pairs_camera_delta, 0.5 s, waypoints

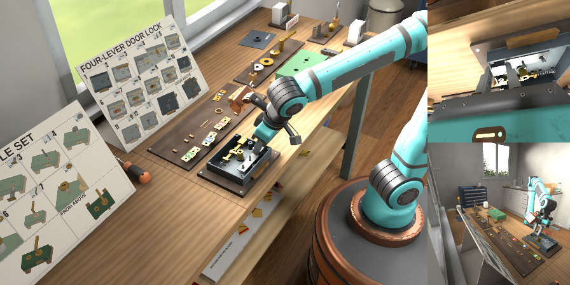R 137 13 1269, -23 59 78, -59 55 -59, 30. Camera 1737, -5 -75 -65

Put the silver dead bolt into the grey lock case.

position x=+1 y=+4 z=+4 rotation rx=-0.1 ry=+0.0 rz=+0.1 grip=-30
